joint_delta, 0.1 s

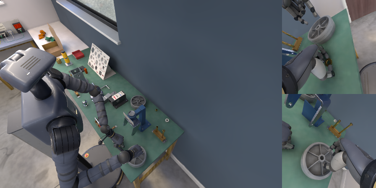R joints -25 13 9 115 29 -58 -24, 359 -273 100, 0 0 -100, 95 30 0, 28, tips 15 17 125, 15 76 126, 6 44 74, -10 41 66, -22 39 60. L joints 41 6 -117 83 -2 -44 73, 281 -114 -4, 0 0 -100, -58 81 0, 14, tips 17 -26 106, 18 -66 108, 6 -44 73, -10 -40 64, -22 -39 58. Torso joints 903. Base. Camera 235 -603 1178, 32 57 -76, 86 -50 -2

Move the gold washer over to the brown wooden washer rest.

Rt500500500i500500500m500500500r500500500l500500500 L500501500503500498500486t500496499i500505499m500500497r500500497l501500499
